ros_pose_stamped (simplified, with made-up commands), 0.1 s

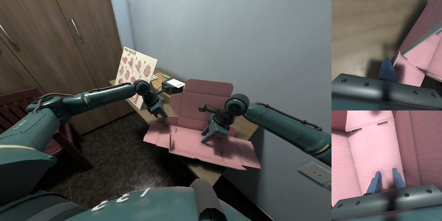R 450 -62 17, -1 29 -96, 100 4 0, 32. L 504 129 34, 12 -52 -85, -90 -41 12, 0. Base. Camera 108 24 439, 73 21 -65, 28 -96 0
right_pose: {position: {x: 0.4495, y: -0.0616, z: 0.0170}, orientation: {x: -0.684, y: -0.714, z: -0.103, w: 0.105}}
right_gripper: {position: 0.0320}
left_pose: {position: {x: 0.5035, y: 0.1287, z: 0.0336}, orientation: {x: 0.817, y: -0.507, z: 0.194, w: 0.195}}
left_gripper: {position: 0.0000}
base: {forward: 0.0000, left: 0.0000, turn_left: 0.000}

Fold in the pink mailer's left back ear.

right_pose: {position: {x: 0.4486, y: -0.0618, z: 0.0030}, orientation: {x: -0.683, y: -0.716, z: -0.099, w: 0.106}}
right_gripper: {position: 0.0325}
left_pose: {position: {x: 0.4740, y: 0.1221, z: 0.0254}, orientation: {x: 0.801, y: -0.542, z: 0.196, w: 0.161}}
base: {forward: 0.0000, left: -0.0002, turn_left: 0.000}
